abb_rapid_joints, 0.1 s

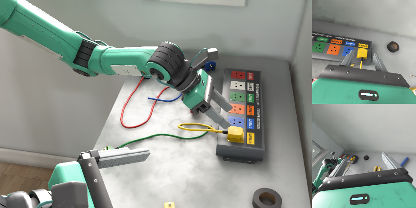R joints 23 34 9 127 -115 74 12, 586 -285 1136, 77 56 -30, 47 -82 -32, 110. L joints 36 26 -37 103 -164 73 35, 714 170 908, 74 -9 -66, -11 -99 1, 60. Torso joints 639. Camera 619 -589 1514, -8 79 -61, 99 10 -1
T_ROB_R: MoveAbsJ [22.6,34.0,8.8,126.5,-115.2,73.8,12.3], vmax, fine, tool0;
T_ROB_R: g_MoveTo 110.0;
T_ROB_L: MoveAbsJ [35.5,25.8,-36.9,102.5,-163.7,73.4,35.0], vmax, fine, tool0;
T_ROB_L: g_MoveTo 60.0;
Set_torso [639.4];

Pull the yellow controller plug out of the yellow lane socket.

T_ROB_R: MoveAbsJ [22.5,33.9,8.8,126.5,-115.2,73.7,12.2], vmax, fine, tool0;
T_ROB_L: MoveAbsJ [36.7,26.7,-40.6,99.2,-164.0,69.7,37.8], vmax, fine, tool0;
Set_torso [640.3];
